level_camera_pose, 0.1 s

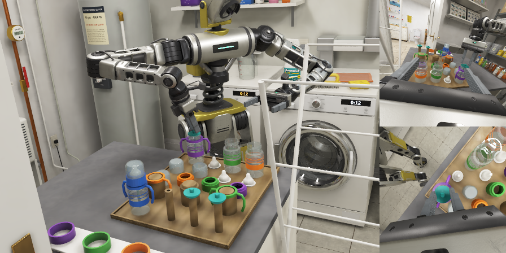R -22 508 1323, 30 94 13, 41 0 -91, 32. L 221 460 1361, -71 0 -71, -71 0 71, 110. Base. Camera 655, -3 36 93, 100 8 0
R495627581530594513541500409032 L555615590429500429429500571110 B500500500

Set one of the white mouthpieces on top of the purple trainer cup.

R498623578525597505520500402032
